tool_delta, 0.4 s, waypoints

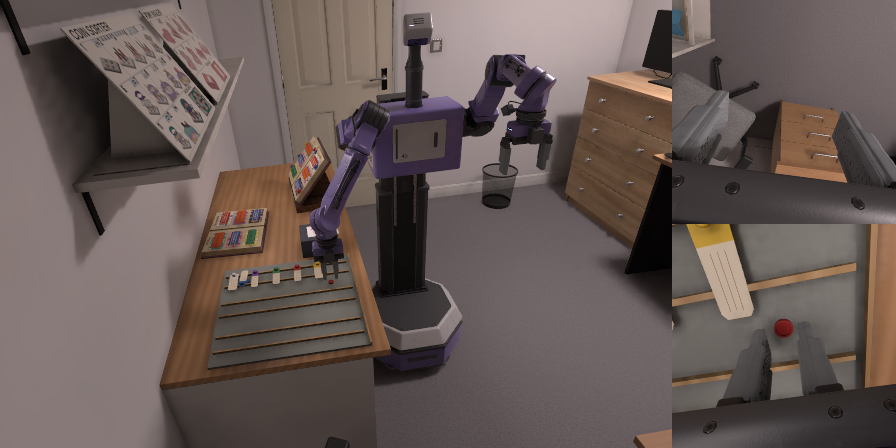R -84 841 1108, 0 100 0, 99 0 11, 27. L 461 473 1042, 0 100 0, 99 0 13, 94. Base. Camera 884, -4 51 86, 100 8 0

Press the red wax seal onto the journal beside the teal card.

R500500519500500500500 L500500500 B500500500
